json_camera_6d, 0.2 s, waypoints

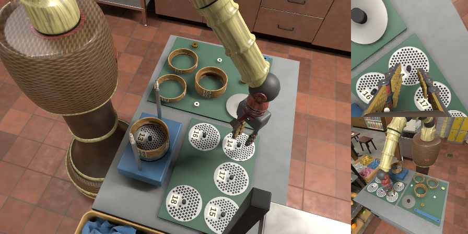R 238 70 1001, 0 54 84, 63 65 -42, 36. Base. Camera 959, 0 -54 -84
{"arm": {"position": [0.238, 0.070, 1.001], "rotation": [0.776, -0.529, 0.342, 0.630, 0.654, -0.419], "gripper": 0.036}, "base": [0.000, 0.000, 0.000]}

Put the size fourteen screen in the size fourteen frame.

{"arm": {"position": [0.238, 0.073, 1.006], "rotation": [0.780, -0.528, 0.334, 0.625, 0.652, -0.430], "gripper": 0.036}, "base": [0.000, 0.000, 0.000]}
